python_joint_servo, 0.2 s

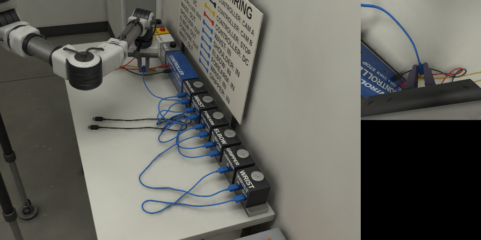R joints 59 87 -91 114 90 -82 -17, 700 20 881, 5 15 -99, -96 30 0, 15. Torso joints 639. Base. Camera 383 -1231 1696, 28 72 -64, 95 -32 6
arm.servo_j([1.028, 1.520, -1.586, 1.996, 1.563, -1.429, -0.305])
arm.gripper.move(0.015)
torso.move(0.639)
base.move(0.000, 0.000, 0.000)

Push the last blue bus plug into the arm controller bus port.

arm.servo_j([1.061, 1.532, -1.591, 1.995, 1.517, -1.427, -0.022])
arm.gripper.move(0.000)
torso.move(0.637)
